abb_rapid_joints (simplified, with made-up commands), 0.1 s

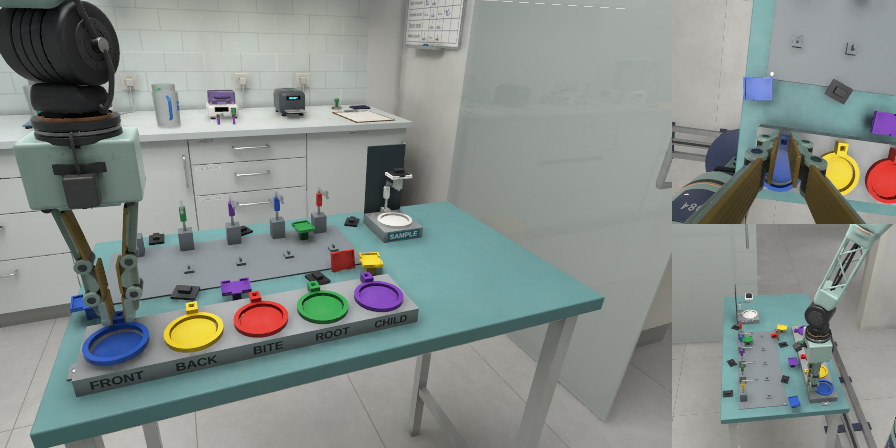R joints 33 20 142 1 18 -33, 413 -243 59, 0 1 -100, -1 -100 -1, 15. Torso joints 72. Base. Camera -153 -353 411, 85 -33 -41, -35 -94 2
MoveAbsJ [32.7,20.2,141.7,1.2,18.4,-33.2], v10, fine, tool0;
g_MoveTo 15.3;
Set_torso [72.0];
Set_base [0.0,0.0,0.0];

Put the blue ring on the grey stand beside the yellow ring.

MoveAbsJ [32.6,20.9,142.0,1.1,17.3,-33.0], v50, fine, tool0;
g_MoveTo 11.6;
Set_base [0.0,-0.1,0.0];
